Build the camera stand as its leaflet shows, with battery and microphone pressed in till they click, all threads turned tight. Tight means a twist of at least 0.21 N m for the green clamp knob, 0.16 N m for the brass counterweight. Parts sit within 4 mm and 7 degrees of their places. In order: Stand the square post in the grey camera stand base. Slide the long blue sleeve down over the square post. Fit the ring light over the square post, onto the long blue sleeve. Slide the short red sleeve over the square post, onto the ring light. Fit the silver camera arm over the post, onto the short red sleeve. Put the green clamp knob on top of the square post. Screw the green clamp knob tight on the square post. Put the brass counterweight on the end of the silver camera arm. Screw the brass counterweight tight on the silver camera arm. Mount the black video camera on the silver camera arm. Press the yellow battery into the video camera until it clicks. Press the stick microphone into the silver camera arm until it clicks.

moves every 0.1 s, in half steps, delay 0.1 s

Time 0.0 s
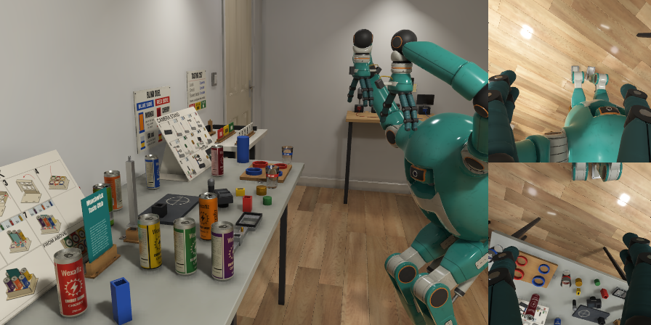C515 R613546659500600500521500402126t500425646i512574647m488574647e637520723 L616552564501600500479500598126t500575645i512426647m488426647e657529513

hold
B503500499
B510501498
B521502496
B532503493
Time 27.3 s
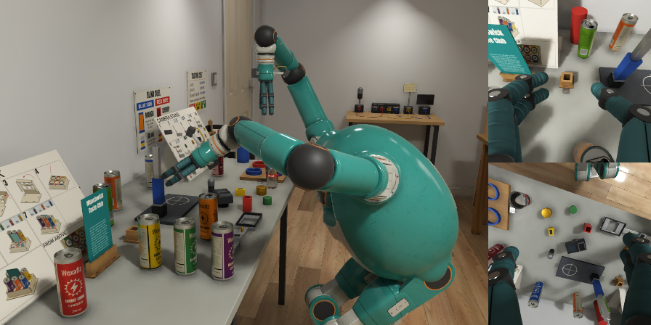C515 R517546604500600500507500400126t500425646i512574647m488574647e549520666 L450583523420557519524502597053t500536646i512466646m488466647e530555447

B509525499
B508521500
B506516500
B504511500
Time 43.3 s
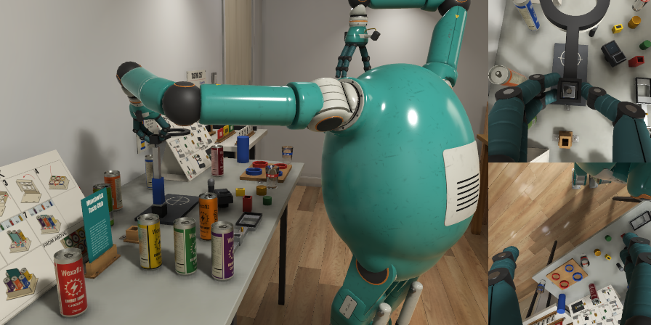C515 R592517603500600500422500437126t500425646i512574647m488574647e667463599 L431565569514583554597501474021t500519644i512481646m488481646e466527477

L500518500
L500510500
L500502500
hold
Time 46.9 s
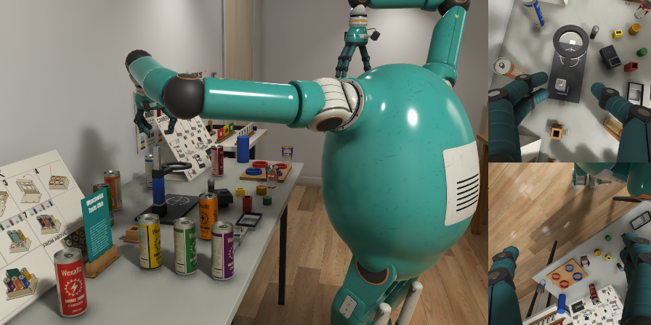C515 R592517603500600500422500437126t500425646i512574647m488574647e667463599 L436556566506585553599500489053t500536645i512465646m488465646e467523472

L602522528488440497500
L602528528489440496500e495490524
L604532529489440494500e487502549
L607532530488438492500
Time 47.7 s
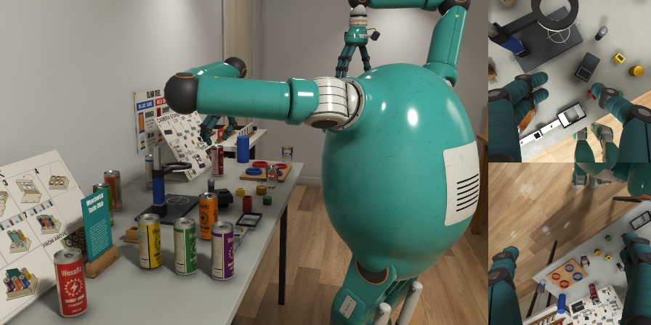C515 R592517603500600500422501437126t500425646i512574647m488574647e667463599 L481568578474593526570499571054t500536645i512465646m488465646e464523493

L610542533492430486500e525502637
L600560529493438490500e532494615
L579584520494452492500e529518588
L542600512498472494500e518544547
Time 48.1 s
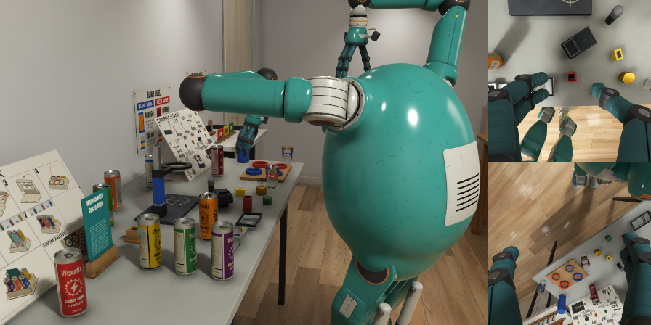C515 R592517603500600500422501437126t500425646i512574647m488574647e666463599 L503579585473596508530500596054t500536645i512465646m488465646e468525522

L517616504498486496500
L500606500
L496590502
L494566501
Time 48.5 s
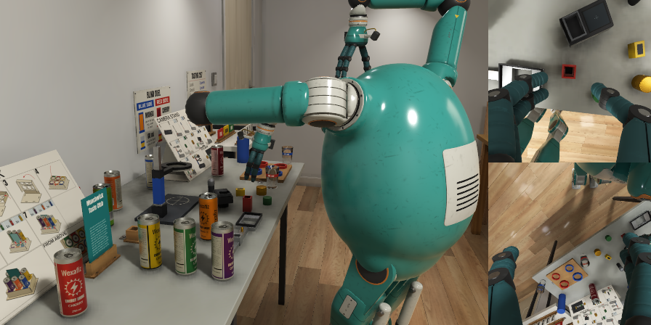C515 R591517603500600501422501437126t500425646i512574647m488574647e667463599 L506602586474597504520501598054t500536645i512465646m488465646e471537528

L496542500
L496520500
hold
hold
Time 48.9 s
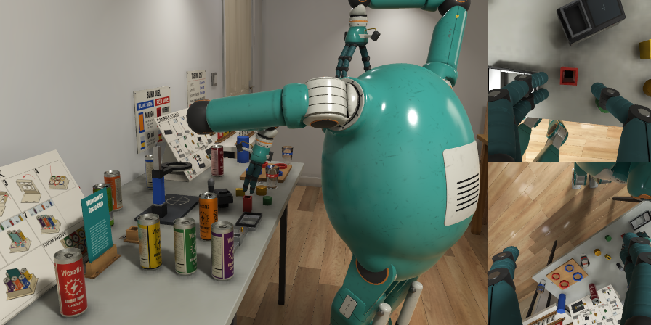C515 R592517603500600500422500437126t500425646i512574647m488574647e667463599 L506609586474597505520501598054t500536645i512465646m488465646e472542527

L496518500501502497500t500499500i500501500m500501500
L491538500t500495500i500505500m500505500
L489548500
L492546501t500495500i500505500m500505500
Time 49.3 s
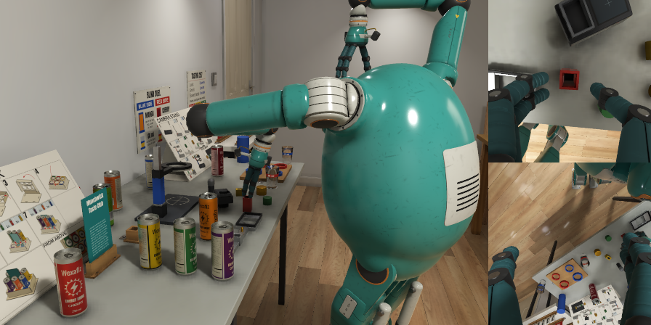C515 R592517603500600500422500437126t500425646i512574647m488574647e667463599 L504615586476597505521500598049t500534645i512467646m488467646e472544526

L494542501t500495500i500505500m500504500
L494532501i500505500m500504500
L496518500t500496500i500505500m500504500
Lt500496500i500505500m500504500
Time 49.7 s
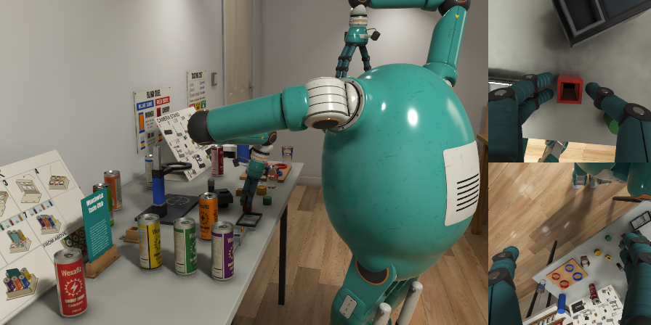C515 R592517603500600500422500437126t500425646i512574647m488574647e667463599 L503623586475597505521500598038t500528645i512473646m488472646e473549525

Lt500496500i500505500m500504500
Lt500496500i500505500m500504500
Lt500496500i500504500m500504500
Lt500496500i500505500m500504500
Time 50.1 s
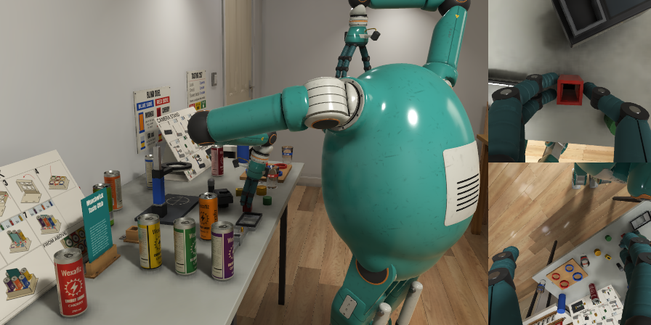C515 R592517603500600500422500437126t500425646i512574647m488574647e667463599 L503623586475597505521500598029t500524645i512479646m488477646e473549525

Lt500496500i500505500m500504500
Lt500501500i500499500m500504500
Lt500492498i500507498m500506499
L500500500501502502500t500476490i500518493m500517494
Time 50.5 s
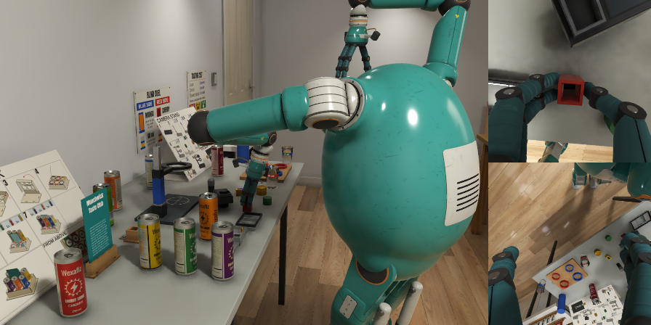C515 R592517603500600500422500437126t500425646i512574647m488574647e667463599 L503623586475597505521500598026t500523646i512480647m488480647e473549525

Lt500463479i500529486m500526488
L500500500501500502500t500462476i500531484m500529485
Lt500462477i500532484m500531485
Lt500463478i500533484
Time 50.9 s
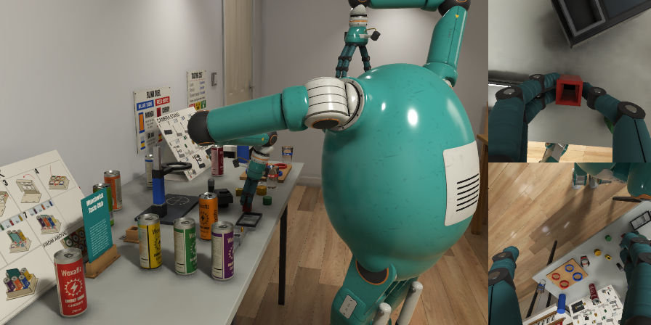C515 R592517603500600500422500437126t500425646i512574647m488574647e667463599 L503623586474596506522500598021t500519644i512481646m488481646e473549525

hold
L501496502
L500474500
L495450498
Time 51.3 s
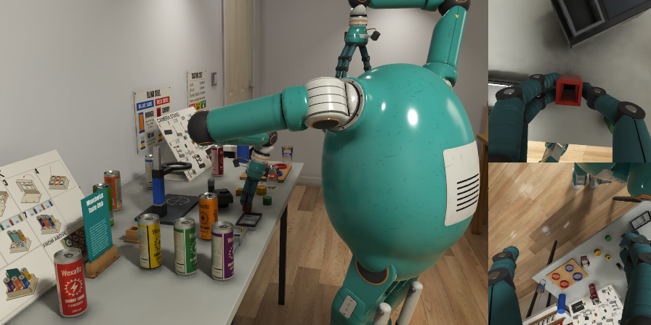C515 R592517603500600500422500437126t500425646i512574647m488574647e667463599 L503622586474596506522500598021t500519644i512481646m488481646e473549525

L473432494
L451424487498502501500
L430420480
L418418477
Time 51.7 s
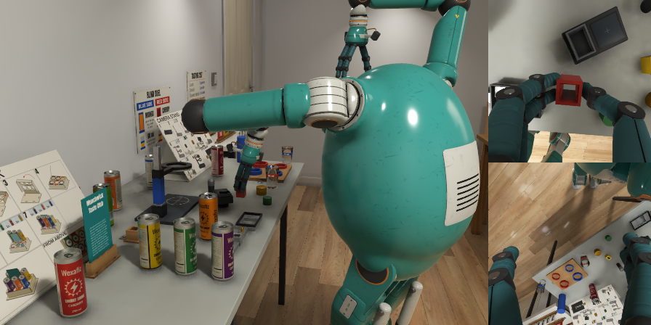C515 R592517603500600500422500437126t500425646i512574647m488574647e667463599 L496607584474596506523500597021t500519644i512481646m488481646e469541521

L411418476499502498500
L411418476497504499500
L412418477
L412416477
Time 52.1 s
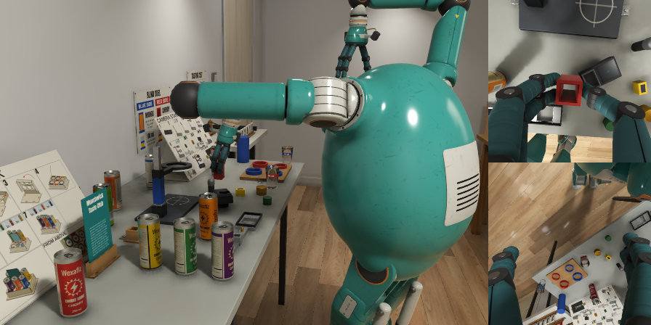C515 R592517603500600500422500437126t500425646i512574647m488574647e667463599 L477590579475597505524501597021t500519644i512481646m488481646e465529508

L411416476498502501500e501450452
L413418475e503454457
L413416477e505460465
L413422477498502501500
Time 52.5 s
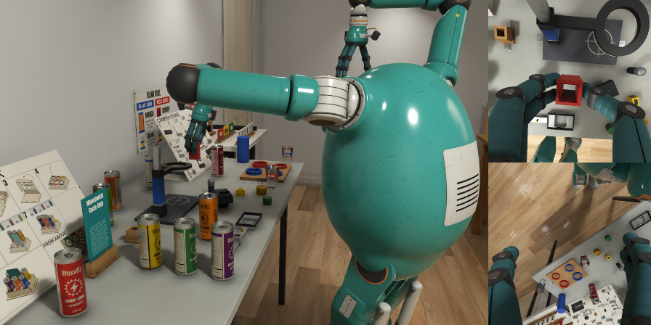C515 R592517603500600500422500437126t500425646i512574647m488574647e667462599 L458572573475597505525502597021t500519644i512481646m488481646e465518497

L421426480
L433436481500502500500
L451452487
L466468491
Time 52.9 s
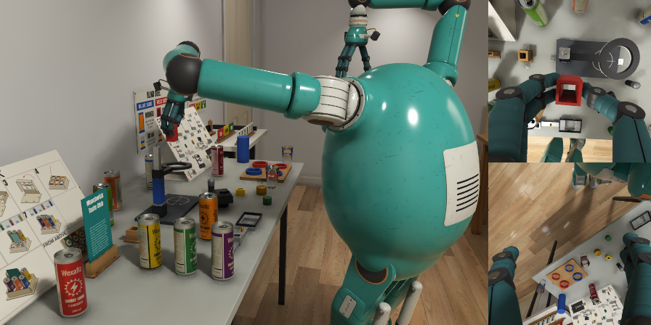C515 R592517603500600500422500437126t500425646i512574647m488574647e667463599 L442557569475597505527502596021t500519644i512481646m488481646e466513493

L483484496
hold
L500500500
hold
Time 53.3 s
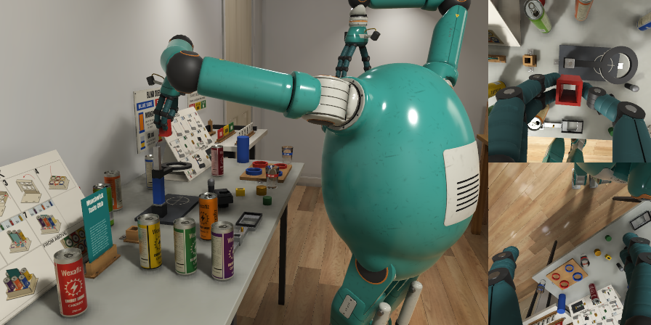C515 R592517603500600500422500437126t500425646i512574647m488574647e667463599 L439554568475597505527502596021t500519644i512481646m488481646e466511493

L498500501498500501500
L480506504496500502500
L463514510494498502500
L463526510494496502500
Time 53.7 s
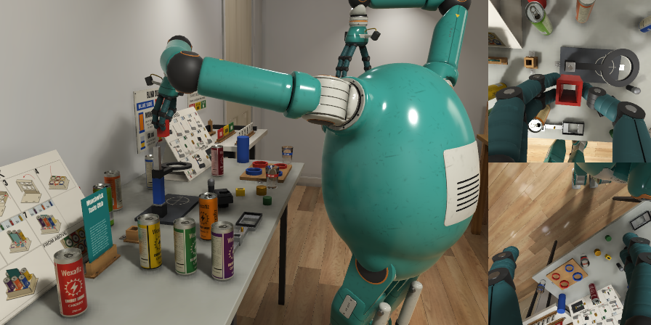C515 R592517603500600500422500437126t500425646i512574647m488574647e667463599 L436555569474597503527504596021t500519644i512481646m488481646e466512494

L475534507
L486532502
L496526500t500464479m500532484
L500520500
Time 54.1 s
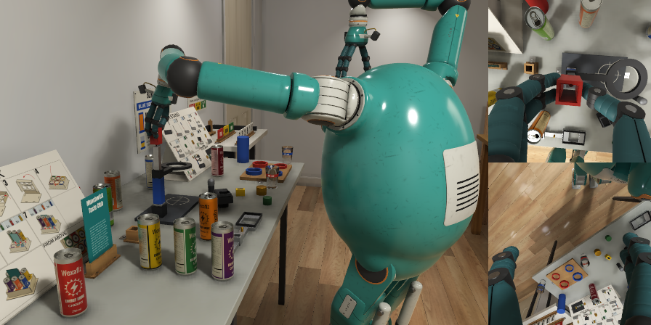C515 R592517603500600500422500437126t500425646i512574647m488574647e667463599 L431561570474596501525506597021t500519644i512481646m488481646e465514498

L502516499
L500510500
hold
hold
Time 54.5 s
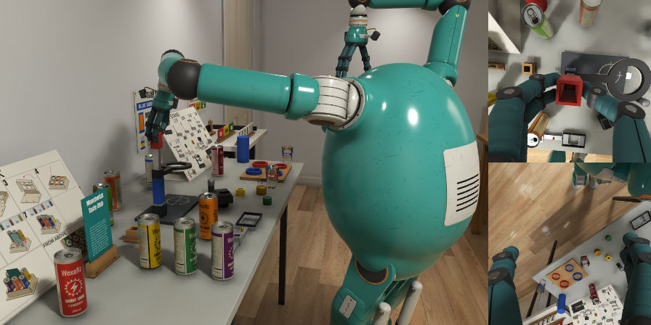C515 R592517603500600500422500437126t500425646i512574647m488574647e667463599 L431564570473596501525506597021t500519644i512481646m488481646e465516497

hold
L499522498
L499546498
L499562498
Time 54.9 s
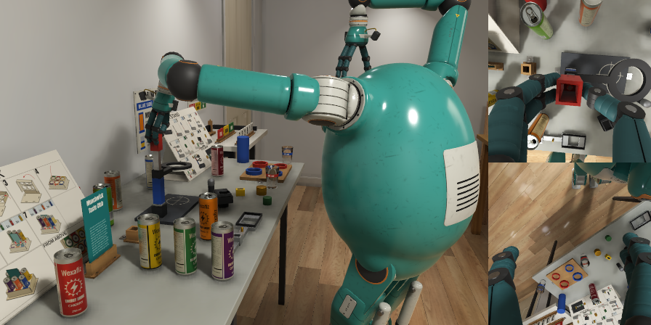C515 R592517603500600500422500437126t500425646i512574647m488574647e667462599 L431567570473596501525506597021t500519644i512481646m488481646e465516497

L499560498
L499550498
L499534498
L500522500
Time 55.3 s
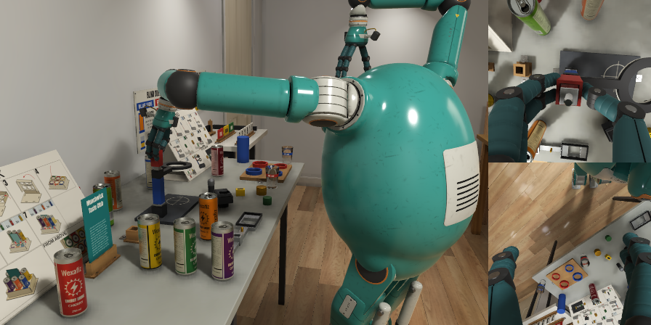C515 R592517603500600500422500437126t500425646i512574647m488574647e667463599 L431579569473596501525506597021t500519644i512481646m488481646e464521496

L500516500
L500510500
hold
hold
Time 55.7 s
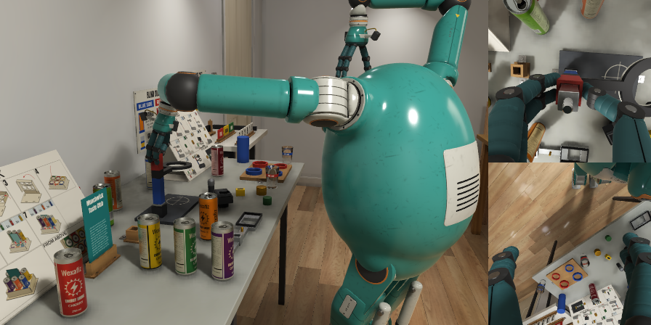C515 R592517603500600500422500437126t500425646i512574647m488574647e667462599 L431581569473596501525506597021t500519644i512481646m488481646e464523496

L500502500t500474488i500524490m500523490
Lt500492497i500508498m500507498
L500500500t500501500i500499500m500499500
Lt500502500i500498500m500498500
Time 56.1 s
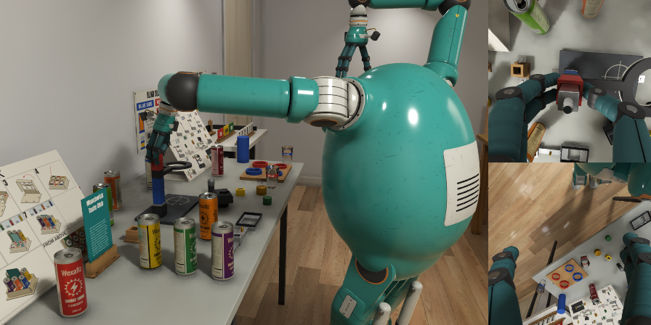C515 R592517603500600500422500437126t500425646i512574647m488574647e667463599 L431581569473596501525506597023t500521645i512481647m488480646e464523496

Lt500502500i500496500m500497500
Lt500503500i500495500m500496500
Lt500509500i500491500m500492500
L502490499t500510500
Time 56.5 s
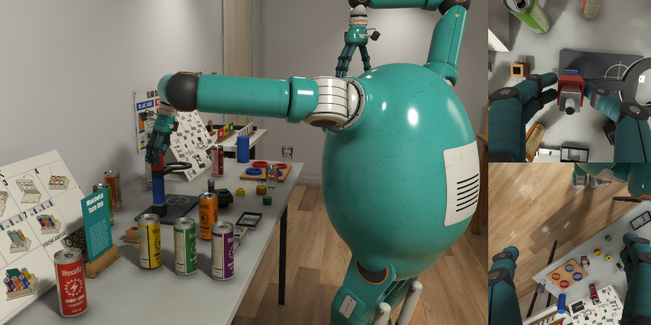C515 R592517603500600500422500437126t500425646i512574647m488574647e667463599 L431582569473596501525506597031t500524645i512476647m488477646e464523496

L504470500
L509448500t500502501
L513434499500502500500m500499500
L525446493499512498500t500506500i500492500m500492500
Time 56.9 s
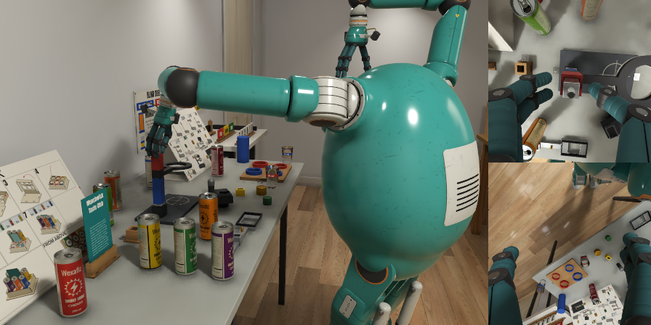C515 R592517603500600500422500437126t500425646i512574647m488574647e667463599 L432574569473596501525506597045t500533645i512470647m488471646e464520496

L554486483496534495500t500515500i500484500m500483500
L578526475494552492500t500520500i500479500m500479500
L592548471495562489500m500484500e503500446
L596556471495566489500
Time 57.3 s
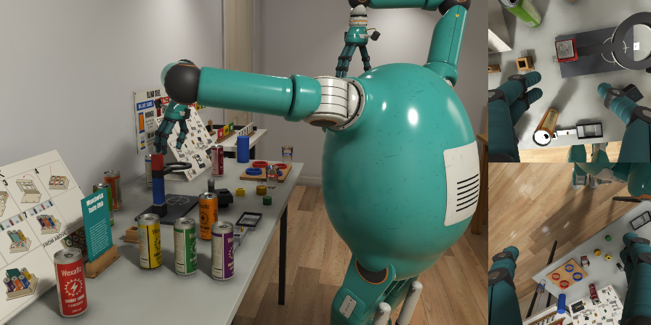C515 R592517603500600500422500437126t500425646i512574647m488574647e667463599 L445573566478597505551507586077t500548646i512453647m488454647e465518490

L598560470493566490500
L598558470492566491500
L596558469492566491500
L596560469490566491500
